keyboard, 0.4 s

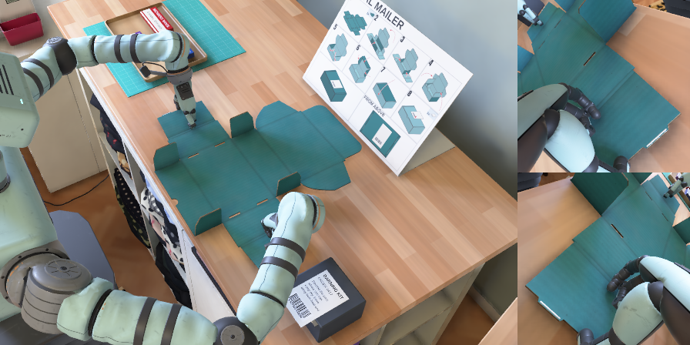R 42 1100 683, 10 98 -17, -50 19 84, 35, tips 15 5 93, 13 67 91, 5 37 63. L -195 1100 1078, -10 98 17, -50 -20 84, 35, tips 14 -5 93, 13 -67 91, 5 -37 62. Base. Camera 1108, 0 78 63, 100 0 0

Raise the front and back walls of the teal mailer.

R> a4 r13 w5 k20 l12 x16 thumb -1 4 -2 L> d3 r12 s6 i20 j12 x15 thumb -2 -4 -2
